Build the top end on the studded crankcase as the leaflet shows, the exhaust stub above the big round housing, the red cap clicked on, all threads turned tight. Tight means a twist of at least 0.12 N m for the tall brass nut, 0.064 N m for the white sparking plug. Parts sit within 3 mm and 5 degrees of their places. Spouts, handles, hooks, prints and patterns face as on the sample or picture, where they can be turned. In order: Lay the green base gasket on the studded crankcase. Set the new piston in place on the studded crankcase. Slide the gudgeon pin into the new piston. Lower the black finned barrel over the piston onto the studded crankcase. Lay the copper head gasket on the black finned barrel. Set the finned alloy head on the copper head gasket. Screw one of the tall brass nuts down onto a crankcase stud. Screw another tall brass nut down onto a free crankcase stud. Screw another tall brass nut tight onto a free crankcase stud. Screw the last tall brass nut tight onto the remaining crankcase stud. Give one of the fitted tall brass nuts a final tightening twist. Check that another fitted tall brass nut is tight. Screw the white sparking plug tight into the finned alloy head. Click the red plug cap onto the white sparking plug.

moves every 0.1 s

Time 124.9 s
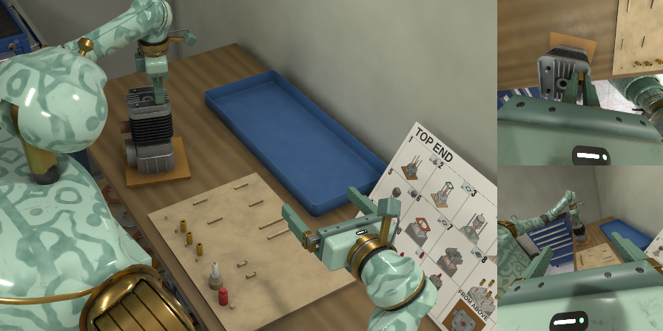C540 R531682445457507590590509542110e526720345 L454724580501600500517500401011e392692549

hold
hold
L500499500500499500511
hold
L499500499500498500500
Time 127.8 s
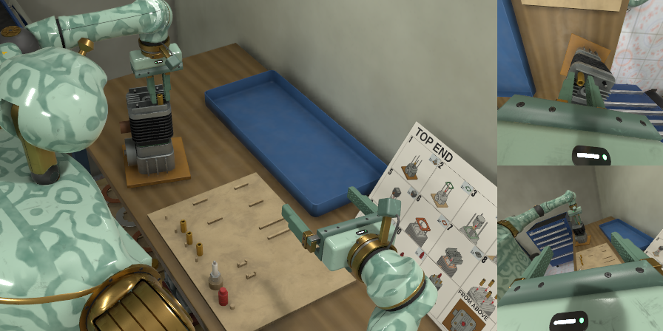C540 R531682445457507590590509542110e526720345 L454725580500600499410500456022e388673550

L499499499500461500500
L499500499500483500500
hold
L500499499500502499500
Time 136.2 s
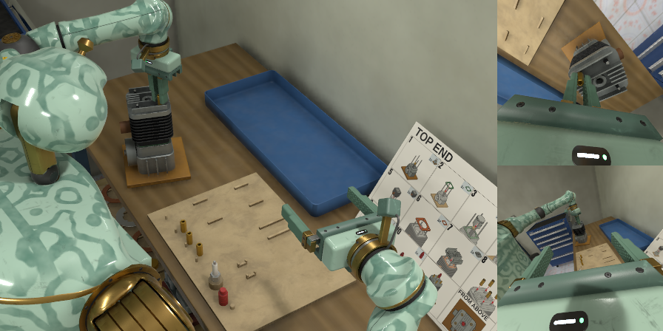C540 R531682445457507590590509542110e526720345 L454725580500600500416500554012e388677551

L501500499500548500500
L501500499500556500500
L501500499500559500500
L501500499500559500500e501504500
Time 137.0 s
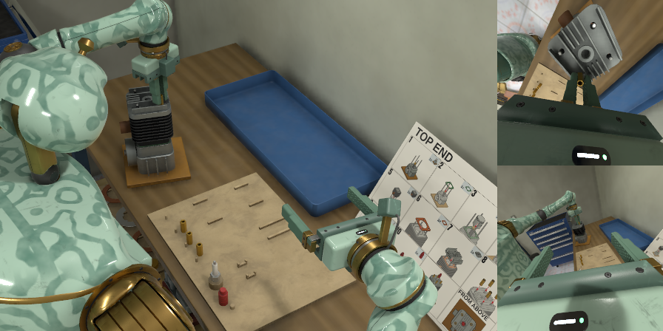C540 R531682445457507590590509542110e526720345 L454725580501600500567500575012e389682550

L500500499500530500500
L500500499500522500500
L500500499500520500500
L500500499500520500500
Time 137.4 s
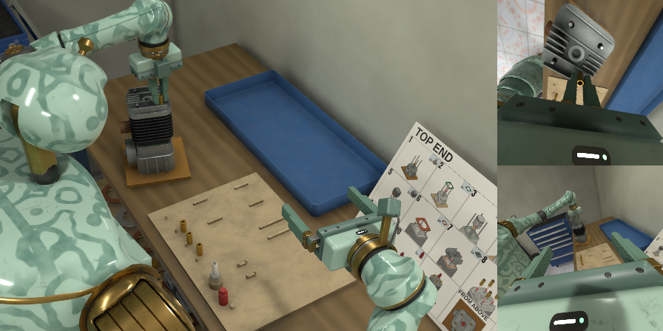C540 R531682445457507590590509542110e526720345 L454725580501600500586499552012e389683550

L500500499500521500500
L500500499500532500500
L500500499500547500500
L500500499500556500500
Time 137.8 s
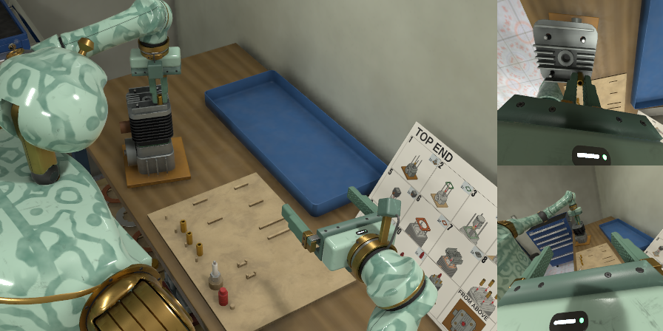C540 R531682445457507590590509542110e526720345 L454725580501600500600499505012e390685550

L500500499500559500500
L500500499500559500500
L500500499500559500500
L500500499500546500500
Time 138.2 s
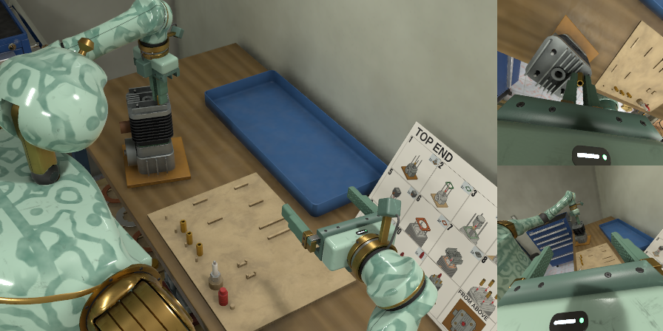C540 R531682445457507590590509542110e526720345 L454725580501600500562500421012e391689550

L500500499500531500500
L500500499500522500500
L500500499500519500500
L500500499500519500500
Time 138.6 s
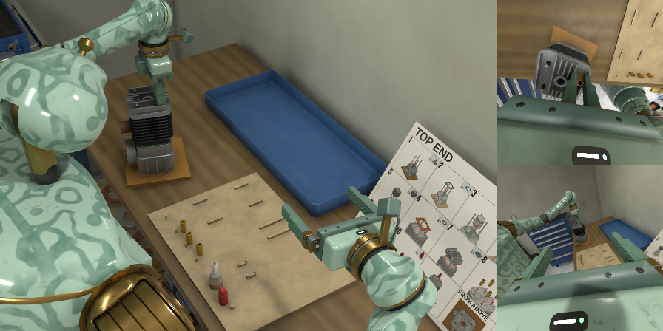C540 R531682445457507590590509542110e526720345 L454725580501600500533500405012e392691549

L500500499500519500500
L500500499500513500500
hold
hold
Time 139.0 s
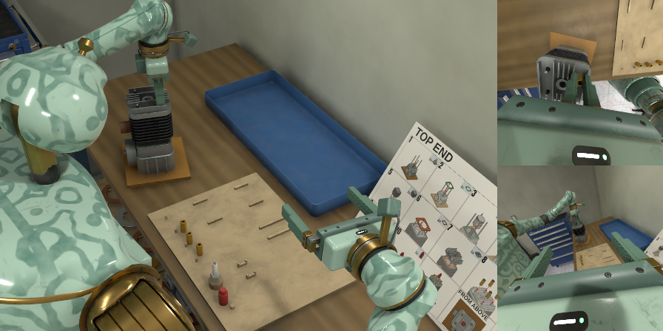C540 R531682445457507590590509542110e526720345 L454725580501600500517500402012e392692549

L500500499500500500510
hold
hold
L499499500500499500500
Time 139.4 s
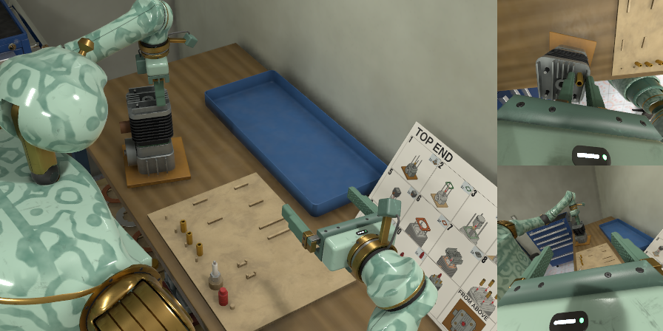C540 R531682445457507590590509542110e526720344 L454725580501600500517500401022e392692549

L499499500500498500500
L499499500500480500500
L499500500500458500500
L499499500500445500500
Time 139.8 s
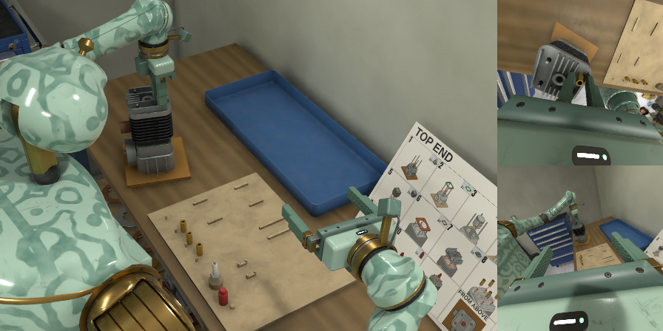C540 R531682445457507590590509542110e526720344 L454725580501600500555500416022e391690549

L499499500500443500500
L500499500500442500500
L500500500500442500500
L500499499500442500500
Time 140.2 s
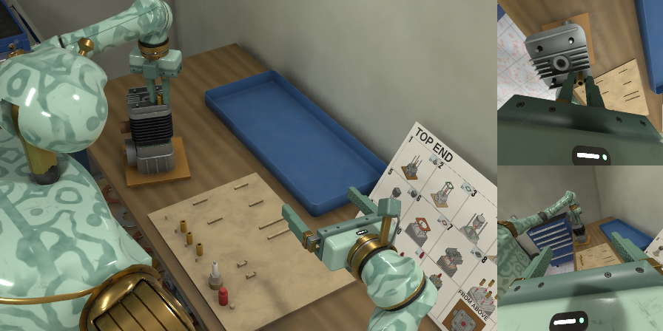C540 R531682445457507590590509542110e526720345 L454725580501600500599499486022e390686550

L500499499500442500500
L500499500500442500500
L500500500500442500500
L500500500500442500500
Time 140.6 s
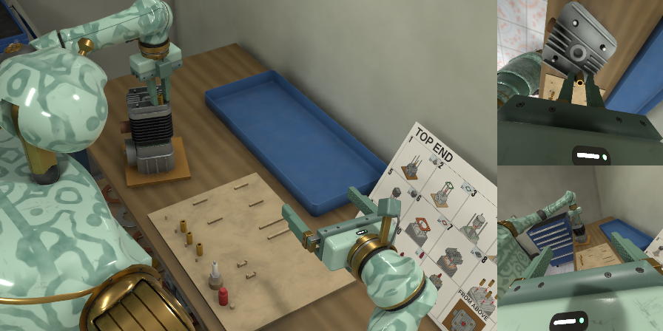C540 R531682445457507590590509542110e526720345 L454725580501600500575500566022e389682550

L499499500500442500500
L499499499500442500500
L500499499500443500500
L500499500500443500500
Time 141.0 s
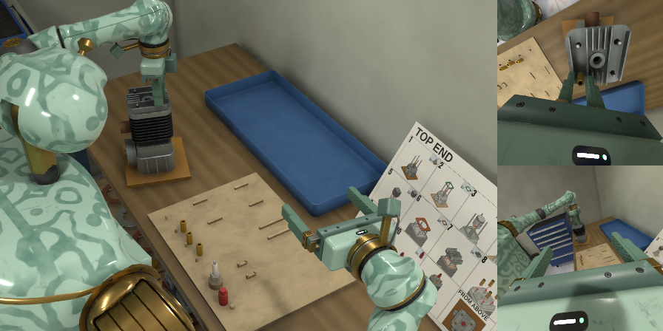C540 R531682445457507590590509542110e526720345 L454725579500600500510500600022e388679551

L500499500500442500500
L500500500500441500500
L500500500500442500500
L499499500500442500500
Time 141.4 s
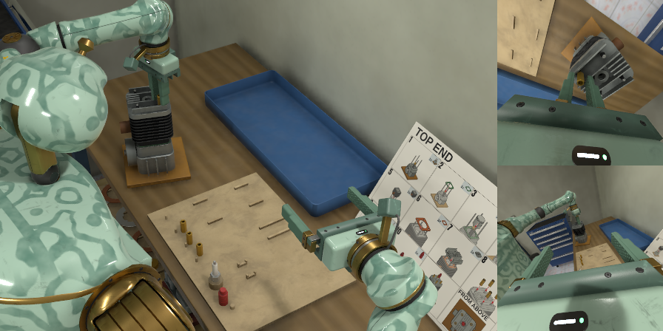C540 R531682445457507590590509542110e526720345 L454726580500600500424500565022e388676551

L499499500500442499500
L499499499500443499500
L500500499500444500478
L500500500500461500500
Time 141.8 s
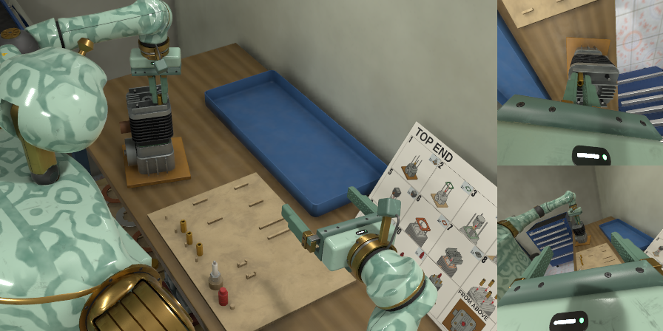C540 R531682445457507590590509542110e526720345 L454725579500600500401500489011e388674551

L500500500500483500500
hold
L500500500500502500500
L500500500500520500500
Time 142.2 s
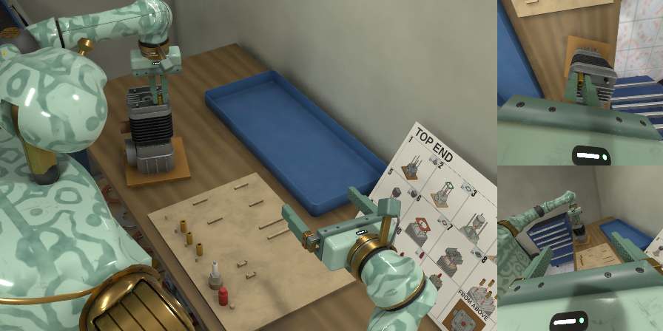C540 R531682445457507590590509542110e526720345 L454725579500600500401500486011e388673551

L500500500500542500500
L500500500500555500500
L500500500500557500500
L500500500500545500500
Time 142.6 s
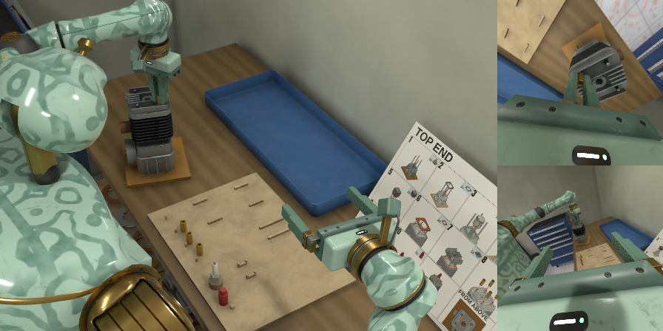C540 R531682445457507590590509542110e526720345 L454725580501600500419500558011e388676551

L500500500500530500500
L500500500500522500500
L500500500500519500500
L500500500500519500500
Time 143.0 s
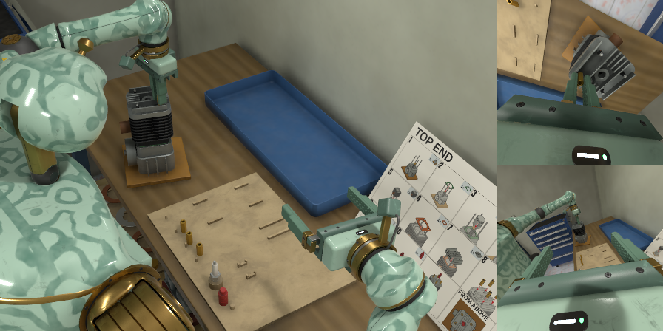C540 R531682445457507590590509542110e526720345 L454725580501600500442500582011e388677551

L500500500500520500500
L500500499500532500500
L500500499500547500500
L500500499500555500500
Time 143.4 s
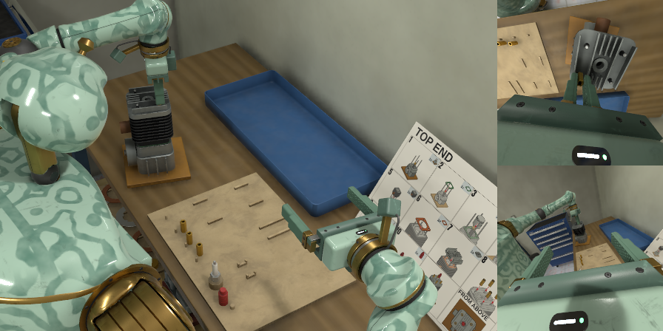C540 R531682445457507590590509542110e526720345 L454725580501600500494500600011e388679551

L500500499500558500500
L500500499500559500500
L500500499500558500500
L500500499500558500500
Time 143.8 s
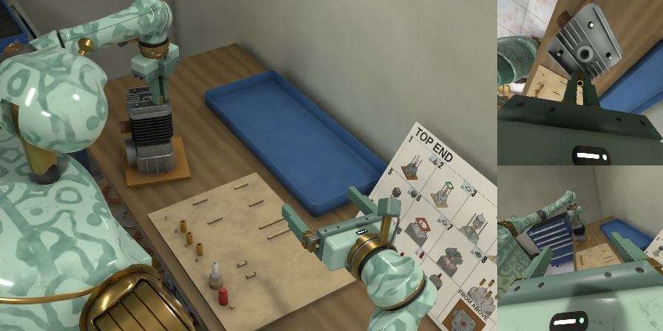C540 R531682445457507590590509542110e526720345 L454725580501600500571500570011e389682550

L500500499500558500500
L500500499500558500500
L500500499500558500500
L500500499500558500500
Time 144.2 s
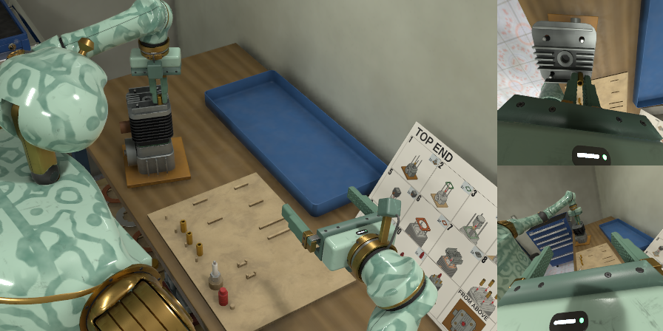C540 R531682445457507590590509542110e526720345 L454725580500600500600500492011e390686550

L499500499500557500500
L499500499500545500500
L499500499500530500500
L499500499500521500500
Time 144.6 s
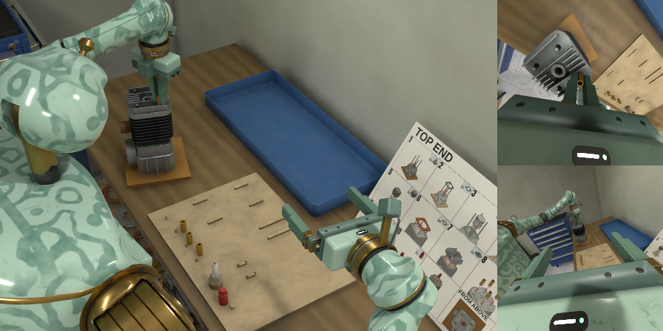C540 R531682445457507590590509542110e526720344 L454725580500600500578500438011e391689550

L499500499500519500500
L499500499500519500500
L499500499500519500500
L499500499500519499500
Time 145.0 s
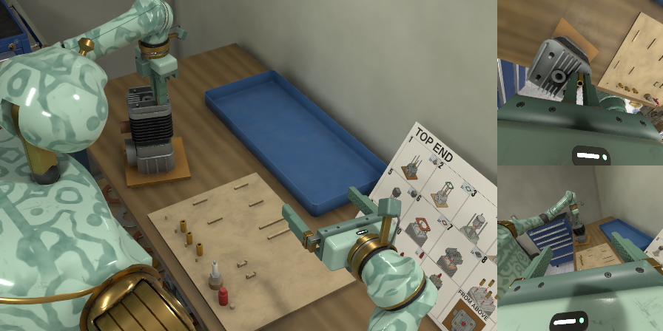C540 R531682445457507590590509542110e526720344 L454725580500600500558500418011e391690550

L499500499500519499500
L499500499500519500500
L499500499500519500500
L499500499500519499500
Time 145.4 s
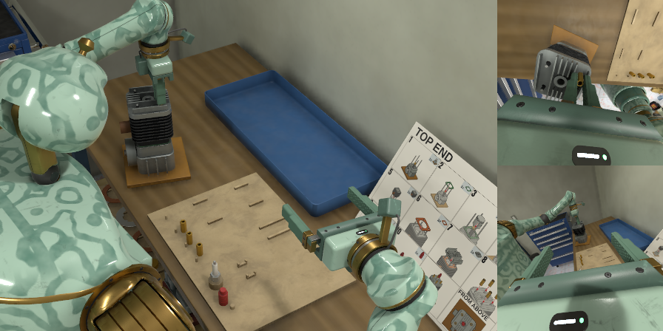C540 R531682445457507590590509542110e526720344 L454725580500600500532500405011e392692549

L499500499500519499500
L499500499500513499500
hold
hold
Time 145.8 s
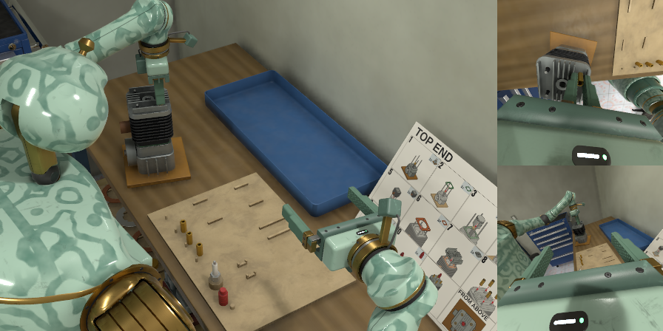C540 R531682445457507590590509542110e526720344 L454725580500600500517500402011e392693549

L499499500500500500500
hold
hold
hold
L499499500500500500500
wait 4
L499499500500500500511
hold
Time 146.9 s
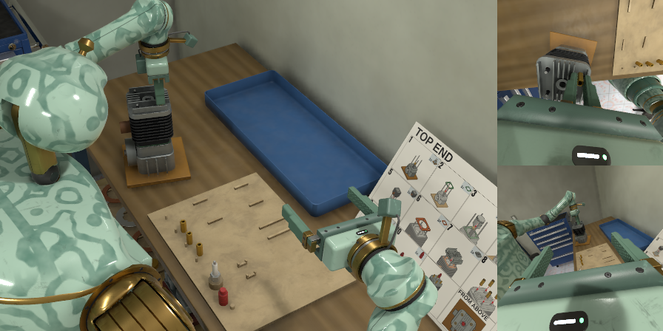C540 R531682445457507590590509542110e526720345 L454725580500600500517500401022e392693549

hold
L500500499
L500500499500488499500
L500501499500465499500
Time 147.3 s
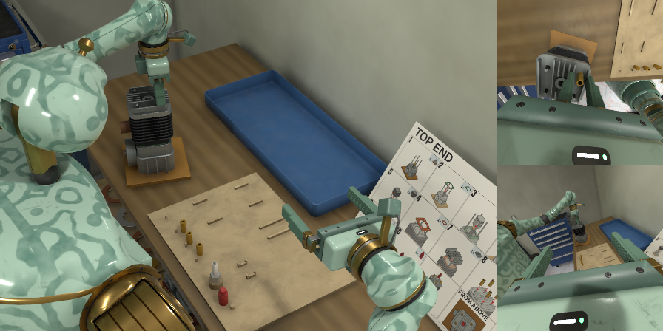C540 R531682445457507590590509542110e526720345 L454725580501600500530500405022e392692549

L499500499500448500500
L499499500500442500500
L500499500500441499500
L500500499500441499500
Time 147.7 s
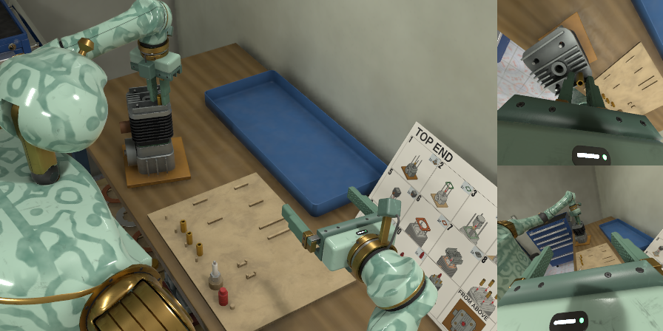C540 R531682445457507590590509542110e526720345 L454726580501600500592499460022e390688550

L499499499500442500500
L500499500500441500500
L500499500500441500500
L500500500500441500500
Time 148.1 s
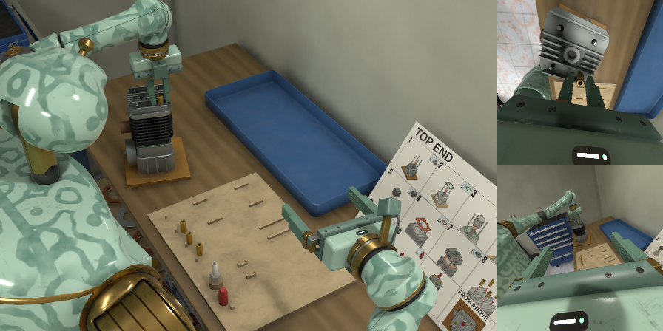C540 R531682445457507590590509542110e526720345 L454726580501600501590499544022e389684550

L500499500500440500500
L500499500500441500500
L500499499500441500500
L499500499500442500500
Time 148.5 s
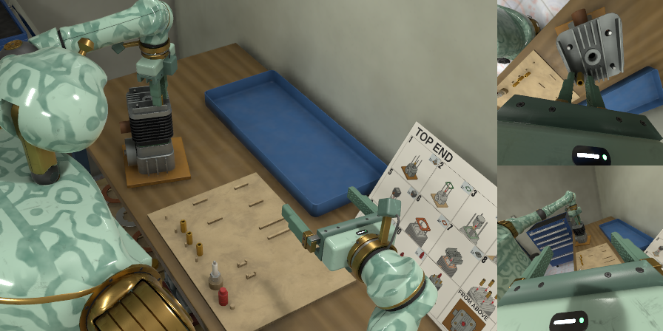C540 R531682445457507590590509542110e526720345 L454726579500600501524499597022e389681550

L499500500500442499500
L500499500500441499500
L500499500500441500500
L500499500500441500500
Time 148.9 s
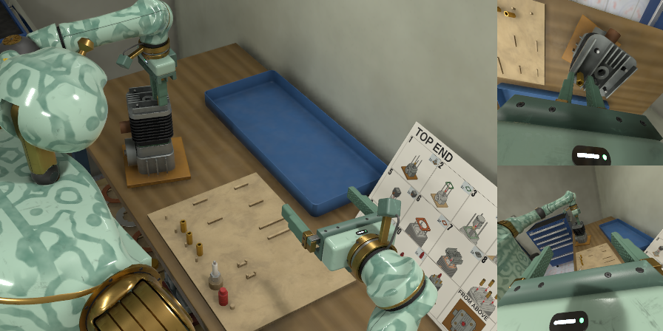C540 R531682445457507590590509542110e526720345 L454726580500600500441500581022e388678551

L500499500500441500500
L499499500500441500500
L499500499500441500500
L499500499500441499500
